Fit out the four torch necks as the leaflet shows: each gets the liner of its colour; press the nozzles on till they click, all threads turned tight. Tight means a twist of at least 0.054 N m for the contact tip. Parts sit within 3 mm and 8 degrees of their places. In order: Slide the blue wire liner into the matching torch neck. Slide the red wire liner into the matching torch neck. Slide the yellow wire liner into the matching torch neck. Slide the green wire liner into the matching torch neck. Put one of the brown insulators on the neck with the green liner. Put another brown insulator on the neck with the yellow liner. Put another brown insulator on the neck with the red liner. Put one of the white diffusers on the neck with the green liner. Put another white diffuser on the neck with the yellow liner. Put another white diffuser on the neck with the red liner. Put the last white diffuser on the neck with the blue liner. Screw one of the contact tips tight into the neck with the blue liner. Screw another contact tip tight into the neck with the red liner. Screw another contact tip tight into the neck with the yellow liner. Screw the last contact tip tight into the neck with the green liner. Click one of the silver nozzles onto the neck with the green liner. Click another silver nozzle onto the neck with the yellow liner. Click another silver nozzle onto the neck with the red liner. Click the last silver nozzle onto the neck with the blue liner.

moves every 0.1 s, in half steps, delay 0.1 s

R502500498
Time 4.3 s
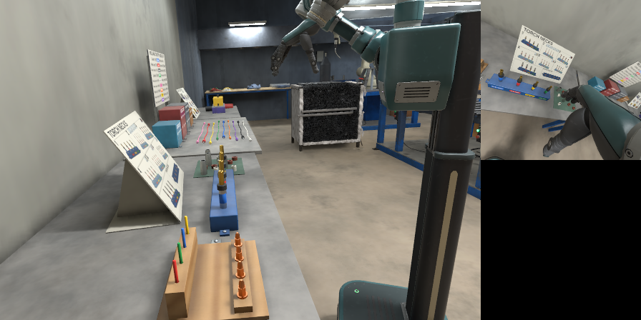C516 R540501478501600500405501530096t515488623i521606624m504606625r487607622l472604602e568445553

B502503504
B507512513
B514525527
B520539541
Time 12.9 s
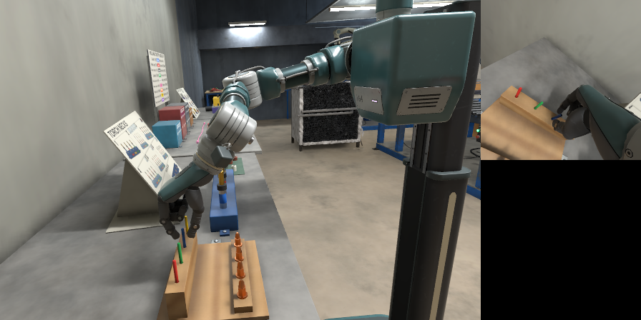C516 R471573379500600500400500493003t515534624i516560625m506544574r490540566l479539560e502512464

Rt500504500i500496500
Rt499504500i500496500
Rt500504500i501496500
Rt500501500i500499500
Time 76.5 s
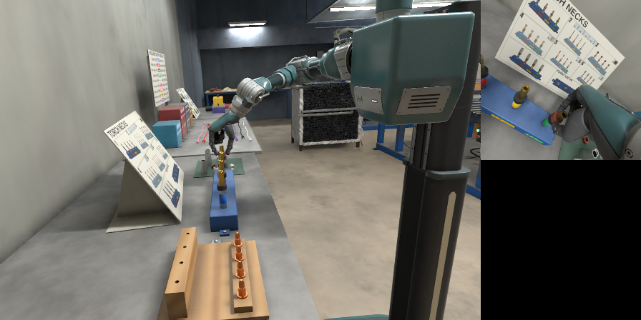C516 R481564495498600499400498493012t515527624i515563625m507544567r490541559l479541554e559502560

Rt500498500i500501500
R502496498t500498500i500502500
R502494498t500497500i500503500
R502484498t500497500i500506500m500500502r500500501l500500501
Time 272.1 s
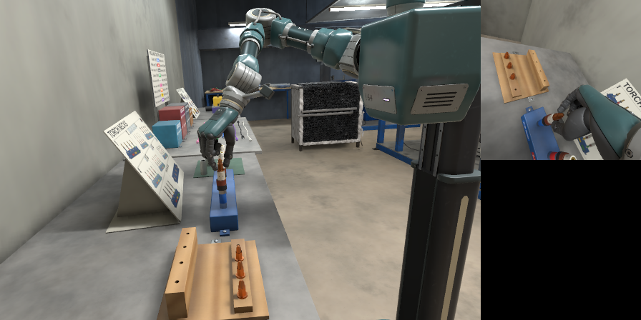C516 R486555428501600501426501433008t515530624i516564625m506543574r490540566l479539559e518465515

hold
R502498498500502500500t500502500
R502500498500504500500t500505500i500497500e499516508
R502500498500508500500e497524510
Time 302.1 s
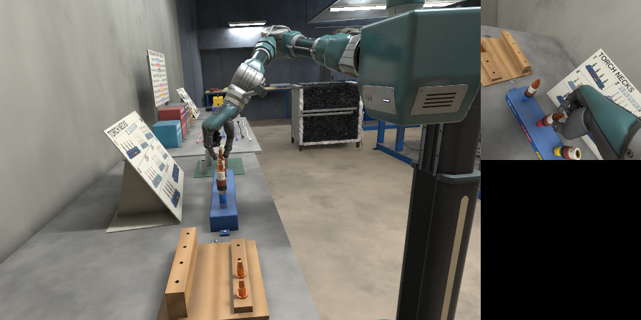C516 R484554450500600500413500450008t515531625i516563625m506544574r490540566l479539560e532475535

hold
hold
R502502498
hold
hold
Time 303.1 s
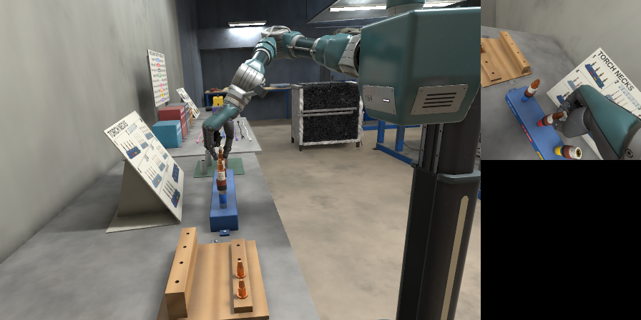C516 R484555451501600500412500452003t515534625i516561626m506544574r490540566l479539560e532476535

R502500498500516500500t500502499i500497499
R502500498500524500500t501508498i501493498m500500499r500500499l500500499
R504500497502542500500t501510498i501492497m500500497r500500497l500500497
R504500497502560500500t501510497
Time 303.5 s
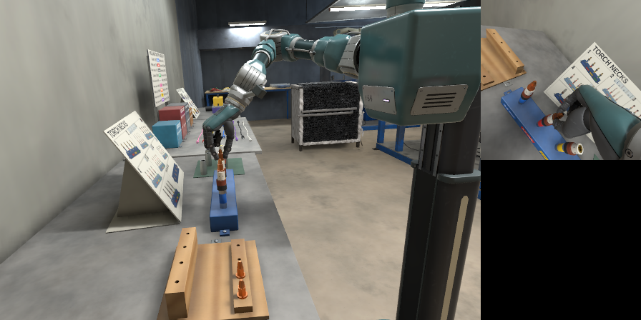C516 R484555451501600500407500464002t515535624i516559626m506544573r490540566l479539559e531478535

R503500496500584498500t501511497i501490497m500500497r500500497l501500497e445492442
R503502496500604498500t502511497i502489496m500500497r500500497l501501497
R501500496502614500500t503512496i502487495m500500497
R503500496502616500500t503514496m500500497r500500497l500501498e433494400
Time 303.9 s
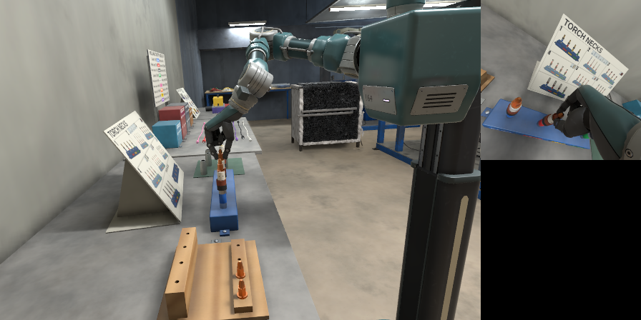C516 R485555450501600499403501524000t513536624i516558626m506544569r490540562l479539555e521477524

R502500498502616500500t504515495i502487495m500500497l500501498
R503500496502616498500t505516495i502486495m500500497r500501497e455502413
R501502496500616498500e467490417
R501500496500616500500m500500497r500501498l500501498
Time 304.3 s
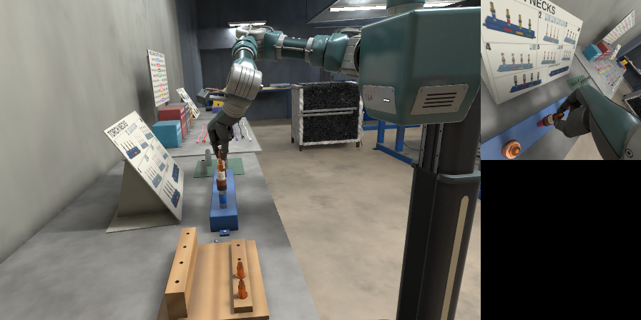C516 R485555450501600500449500586000t513536624i516558625m507544566r490541559l479541553e510477506

R500500498500616500500
R500500498500616498500
R500500498498616498500m500501499r500501499
R498500498498616500500
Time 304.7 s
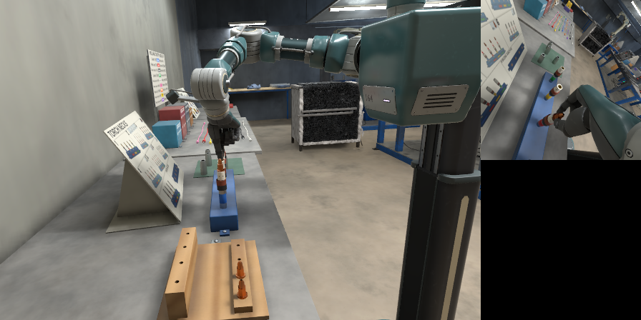C516 R485555450501600500525499597000t513536624i516558625m507544563r490541557l478541551e506479496

R498500498498616500500e499520508
R498500498500616500500
R498500498500618500500
R498500500498618500500t506515495r499501499
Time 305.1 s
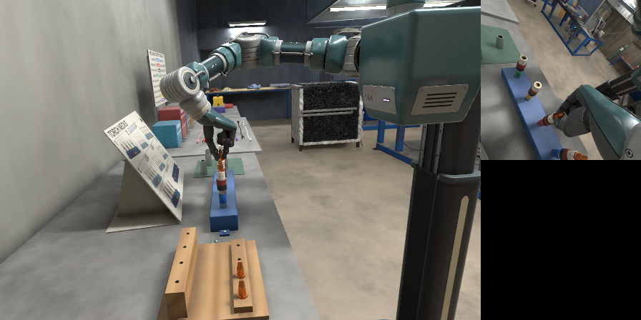C516 R485555450501600501587499550000t513537624i516558626m507545563r490542557l478541551e505484497

R500500500498618502500
R500500500498616502500
R498500500498616502500e542502580
R498500502498616502500
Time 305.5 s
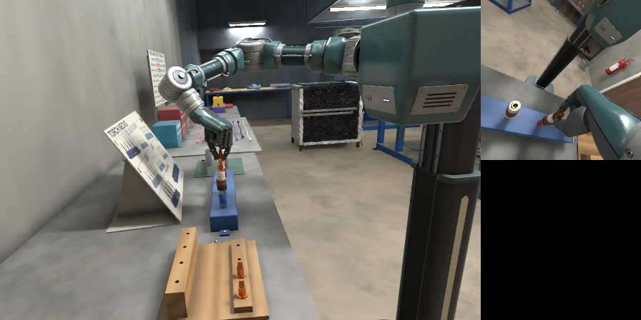C516 R485555450501600501596499473000t514536624i516558626m507545563r489543556l478542551e510487509

R500500502498618502500
R500500502498618502500
R500500502498618502500e568484578
R500500502498614502500
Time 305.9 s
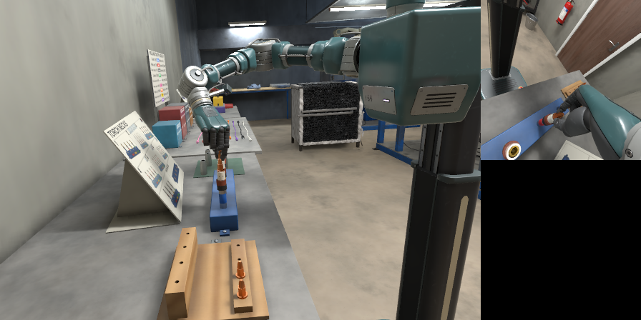C516 R485555450501600501548501412000t515537624i516558626m507545563r489543556l478542551e520486525

R500500500498604502500
R500500500498592502500
R502500500498576502500
R502498500498546502500
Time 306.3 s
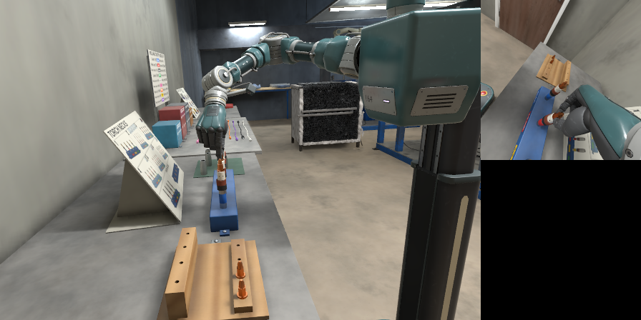C516 R484555450502600501482501402000t515536624i516558626m507545563r489543556l478542551e531481535

hold
hold
hold
R502498498500486502500t503510497i502490497
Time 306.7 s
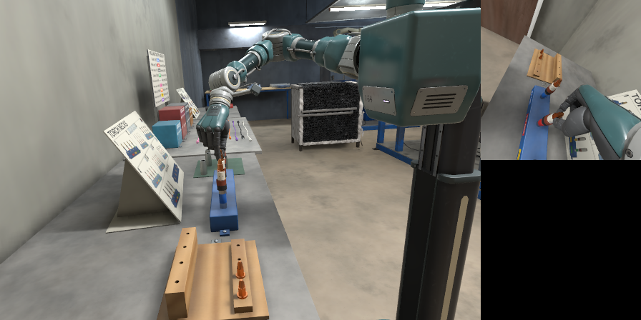C516 R484555450501600500469500405000t516537624i516558626m507545563r489543556l478542551e533478536

R502498498500470502500t500502499i500498499
R500500498502444500500t500499500i500501500
R500500498502422500500t500499500i500501500
R501500496502402500500t499498500i500501500
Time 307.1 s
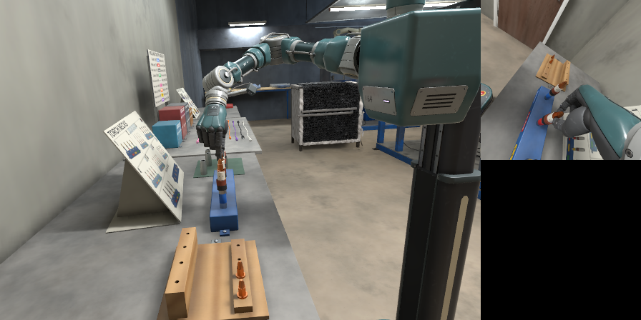C516 R484555451501600501495501400003t516535624i515561626m507545563r489543556l478542551e532481536

R503500496500392500500t500497500
R503500496500388500500t500496500i500503499e433516428
R503500496500386500500t500497500
R503500496502386500500
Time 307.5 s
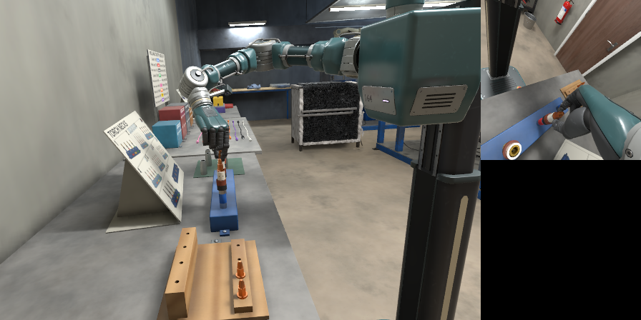C516 R484555450501600500563499423008t516532625i515563626m507545563r489543556l478542551e521486526

R504502499502386500500i499500500m500498503r500499504l500499502
R502500498502386500500i500499500m500499504l501498505e455492415
R502500498502386502500t499499500m500499507r501497504l500499504
R502498498504386503500r500499505
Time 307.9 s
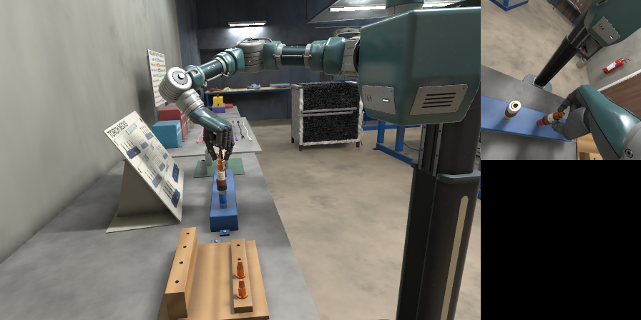C516 R484555450501600499600499490008t516531624i515564625m507544566r490542560l478540555e510487509

R504498499504384503500i500499500r500499505l500500502e478476437
R502498500504384503500m499500502r500501503e485462444
R502498500502386502500m499500502r500500502e495442451
R502500500502386500500m500500502l500500502
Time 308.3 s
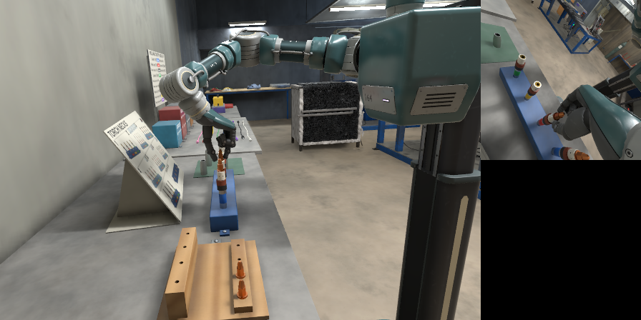C516 R484555450501600500577500564008t515530624i515564625m506543571r490541565l478540557e506482497

R502498498502386500500m500500502r500500501e504460482
R502500498502386500500m500500502r500500501
R502498498500386502500m500500502l501500501
R504498501500386500500e516472528
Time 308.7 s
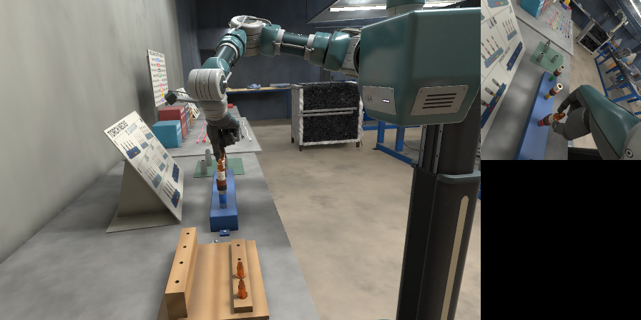C516 R484555450501600500509500600008t515530624i515564625m506543573r490540566l478540559e506473493

R504498501500386500500l501499501e520480543
R504498499502388500500
R502500498500388502500
R502498498500388502500
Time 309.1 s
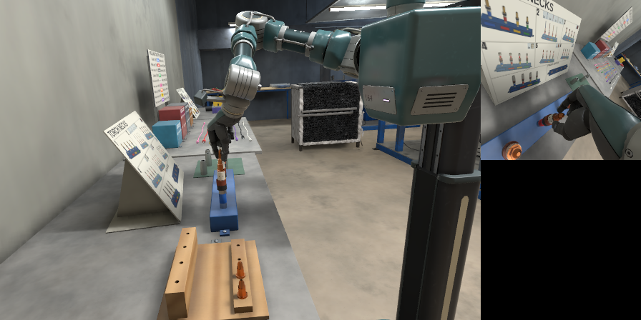C516 R485555450501600500436500577008t515530624i515564625m506543574r490540566l479539560e510469501

R504500499500386500500e553514604
R504498499500386500500e565534618
R502500500498388500500
R500500502498392502500
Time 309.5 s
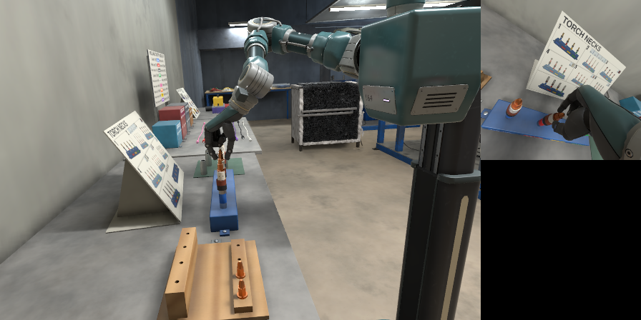C516 R485555450501600501400501509008t515530624i515564625m506543574r490540566l479539560e520471520

R500498500498396502500
R498496498498428502500
R498496498498468502500
hold
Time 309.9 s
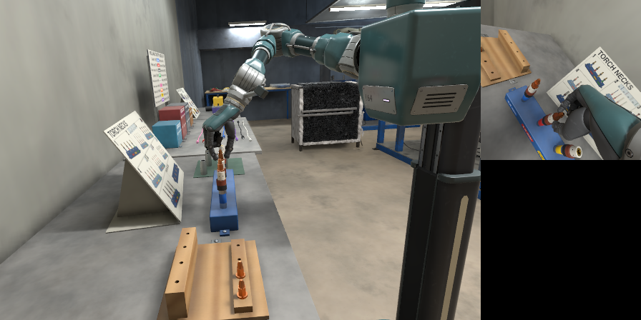C516 R485555450500600501413501451008t515530624i515564625m506543574r490540566l479539560e532473534

hold
hold
R502500498500502500500t500505500i500496500
R502500498500504500500i500495500e501514506
R502500498500508500500t500505500i500495500e501522508
